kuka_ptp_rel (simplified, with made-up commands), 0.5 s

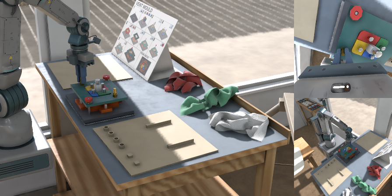R joints 57 4 82 129 -5 51 3, 367 127 943, 0 0 -100, 41 -91 0, 12. Torso joints 429. Base. Camera -124 -1539 1674, 38 82 -43, 91 -42 0

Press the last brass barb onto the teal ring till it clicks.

PTP_REL {A1 8.80, A2 -9.26, A3 3.95, A4 -0.97, A5 11.76, A6 2.23, A7 -12.56}
GRIP(0.0)
SET_torso({t1 -1.0})
